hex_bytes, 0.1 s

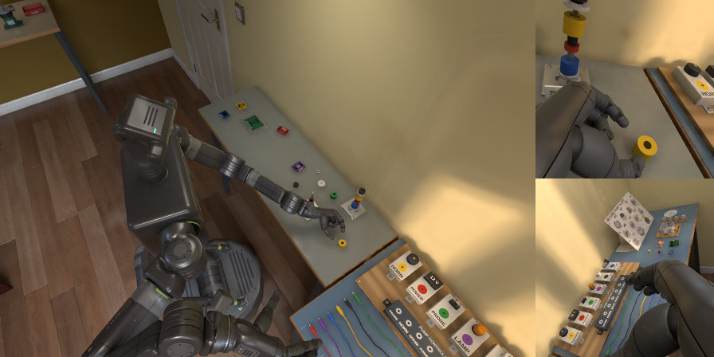R 50 642 95, 65 54 54, 62 4 -78, 96, tips 15 -12 123, 21 106 124, 4 106 125, -13 107 122, -28 104 102. L 263 1068 464, 46 58 -68, -83 0 -56, 23, tips 15 -20 124, 15 -74 126, 7 -43 74, -10 -40 66, -21 -39 59. Base. Camera 1962, -1 83 56, 100 1 0

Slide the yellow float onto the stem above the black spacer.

7FE8058018008008000008008008008008008008008008008008008008008008008017F9882800800800C23800800800800800800800800800800800800800800800800800800
